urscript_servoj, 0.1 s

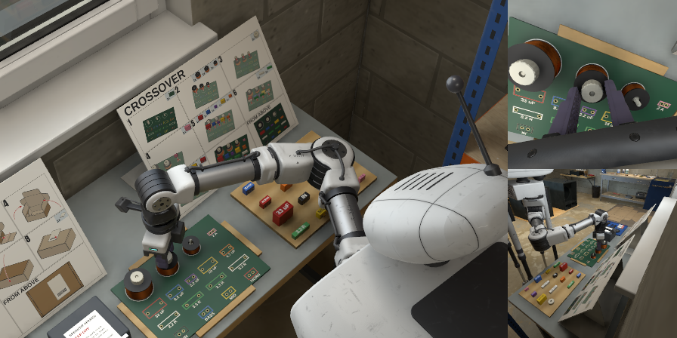R joints 36 88 -81 112 91 -99 36, 672 156 822, 0 0 -100, 65 -76 0, 33. Torso joints 516. Base. Camera -130 546 2180, 50 -39 -77, -61 -79 0
servoj([0.6222, 1.5312, -1.4144, 1.9555, 1.5903, -1.7285, 0.6219])
rq_move(180)
set_torso([0.516])
set_base([0.000, 0.000, 0.0000])

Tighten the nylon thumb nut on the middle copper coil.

servoj([0.6169, 1.5310, -1.4125, 1.9505, 1.5925, -1.7380, 0.1253])
